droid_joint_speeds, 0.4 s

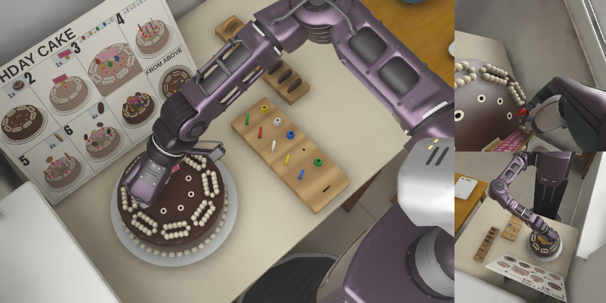R joints 94 16 -116 98 100 -23 -40, 448 118 139, 28 13 -95, -31 95 4, 1, tips 13 30 104, 13 50 105, 5 38 53, -8 35 47, -18 35 43. Torso joints 651. Base. Camera 140 213 991, 28 -28 -92, -72 -70 -1

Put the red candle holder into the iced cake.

[-0.10, 0.03, -0.02, -0.02, -0.05, 0.09, -0.02, 1.00, 0.000, 0.000, 0.000, 0.000, 0.000, 0.000, 0.000, 0.000, 0.000, 0.000, 0.000, 0.000, 0.000, 0.000, 0.000, 0.000, 0.000, 0.000, 0.000]
